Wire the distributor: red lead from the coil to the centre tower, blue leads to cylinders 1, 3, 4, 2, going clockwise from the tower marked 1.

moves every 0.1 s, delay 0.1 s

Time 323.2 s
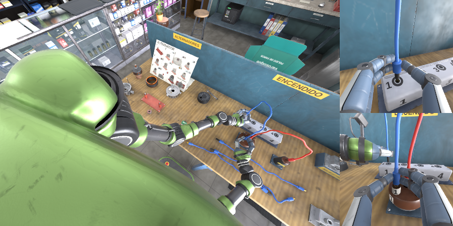C563 R624685294552503585585490449010t500486645i512513646m488512646e538657197 L638678339584516552552509415011t500517644i512490646m488487648e505646291

R499510500t500520491i500483492m500481491
R499511500
R499512500
R499512500
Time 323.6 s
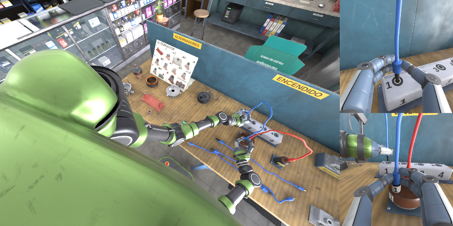C563 R625687295552502585585490449009t500487645i512513646m488512646e539657198 L638678339584516552552509415011t500517644i512490646m488487648e506646291

R499513499
R498515499t500522489i500484494m500483493
R500500500500500500500
R499500500499500501500
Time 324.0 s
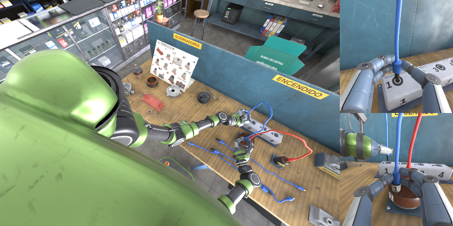C563 R625687295552501585585489448009t500487645i512514646m488512646e540657199 L639678339584516552552509415011t500517644i512490646m488487648e507646292

hold
hold
hold
hold
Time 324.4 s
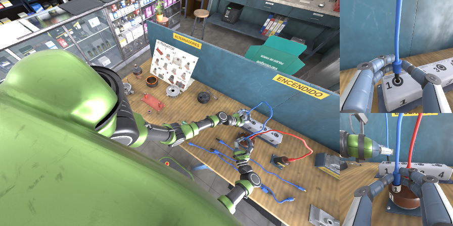C563 R624686294552502585585489449009t500487645i512513646m488513646e538657198 L638678339584516552552509415011t500517644i512490646m488487648e506646291

hold
R499501500499500501500 L499501498
L499502497501500501500
L498504497501500502500
L498505498
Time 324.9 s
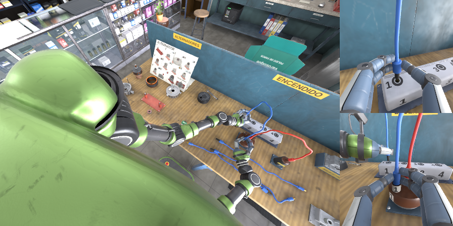C563 R624687294552502585585490448009t500487645i512513646m488513646e538657198 L638679338584516552552509415011t500517644i512490646m488487648e505646291

L499505499
L499506499
L500506499
L499507499
